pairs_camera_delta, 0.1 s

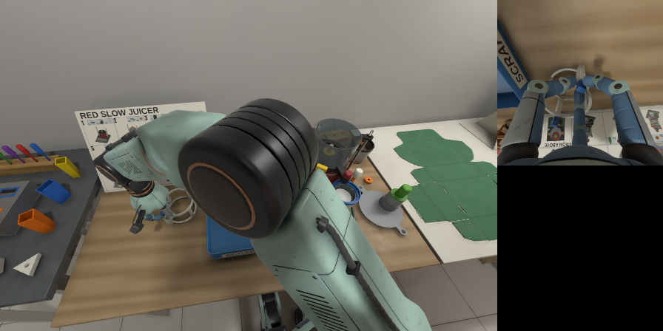R -265 151 602, 0 63 78, -87 -38 30, 13, tips 0 -14 145, 13 6 145, -14 6 145. Base. Head -8 51. Camera 644, 0 -63 -78

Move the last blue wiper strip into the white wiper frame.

position x=+0 y=-3 z=-3 grip=+3 thumb thumb_x=+0 thumb_y=-2 thumb_z=+1 index index_x=+2 index_y=+2 index_z=+1 middle middle_x=-1 middle_y=+1 middle_z=+1 | base forward=+0 left=+0 turn_left=+0.0 | head pan=+0.2 tilt=+0.0
